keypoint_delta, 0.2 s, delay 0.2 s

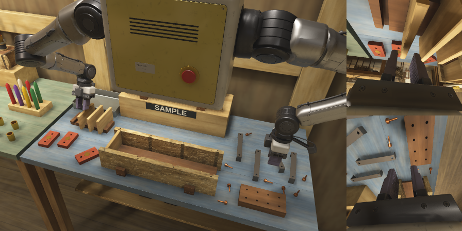R 377 700 688, 0 100 1, -29 1 -96, 27. L -424 772 1089, -14 91 -39, 95 0 -33, 27. Base. Camera 888, 1 60 80, 100 -2 0

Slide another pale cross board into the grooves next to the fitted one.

R500500500 L502536500498500499498500500 B500500500
